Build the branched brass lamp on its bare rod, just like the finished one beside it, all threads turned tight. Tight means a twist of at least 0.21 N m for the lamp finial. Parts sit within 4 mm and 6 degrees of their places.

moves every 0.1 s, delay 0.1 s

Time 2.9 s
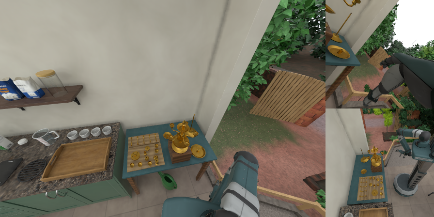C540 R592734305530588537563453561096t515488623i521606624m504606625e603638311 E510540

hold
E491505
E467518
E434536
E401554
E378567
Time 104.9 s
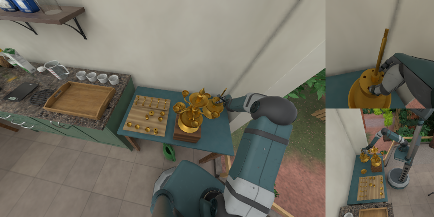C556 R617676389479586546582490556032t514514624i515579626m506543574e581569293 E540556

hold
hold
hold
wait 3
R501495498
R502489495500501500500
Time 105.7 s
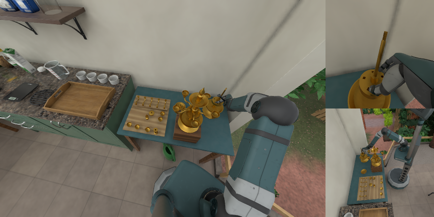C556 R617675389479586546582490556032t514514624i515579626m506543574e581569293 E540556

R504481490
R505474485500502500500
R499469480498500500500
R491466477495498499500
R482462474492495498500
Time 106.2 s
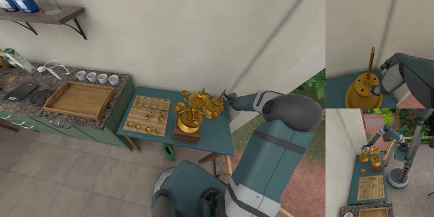C556 R618662381480587545583490555032t514514624i515579626m506543574e580559286 E540556

R474460471490492497500
R469460469489490497500
R467460469489489497500
R467460469488489498500
R466461470488489498500
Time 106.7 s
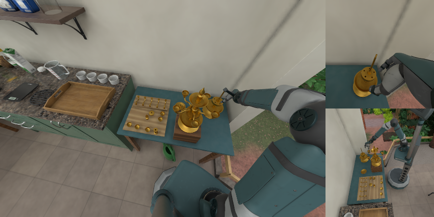C556 R603641364480594526573497569032t514514624i515579626m506543574e569540267 E540556

R466461470489488498500
R465461470489487498500
R465461470489487498500
R465462470489486498500
R466463471489486498500
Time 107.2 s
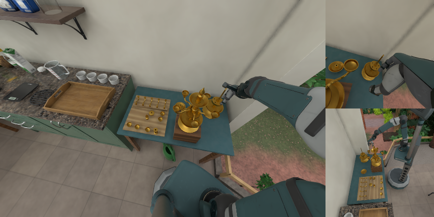C556 R586620347481598502555509583032t514514624i515579626m506543574e557531245 E540556

R467465473490486499500
R472470477491488499500
R477476482493490499500
R484484488495493500500
R490491493497496500500
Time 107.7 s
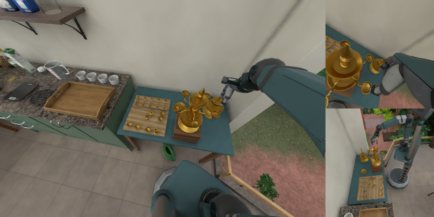C556 R571604333486598483536521591032t514514624i515579626m506543574e551528229 E540556

R494496498
R497498500
hold
hold
R501500500
B500500495
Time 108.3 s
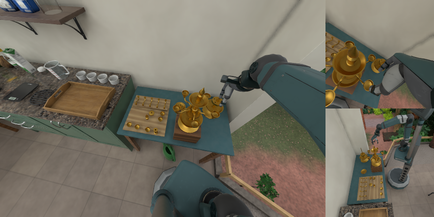C556 R570603332486597482535522591032t514514624i515579626m506543574e551528229 E540556

B499500485
R500500500 B498500472
B497500461
R501500500 B497500451
B496500442
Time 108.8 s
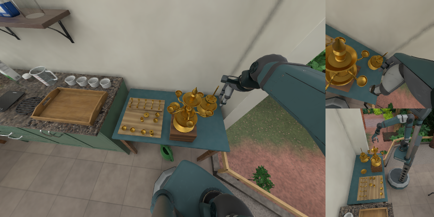C556 R570603332486597482535522591032t515514624i515579626m506543574e551528229 E540556

R501500500 B496500435
B496500430
B495500426
B495500423
B495500422
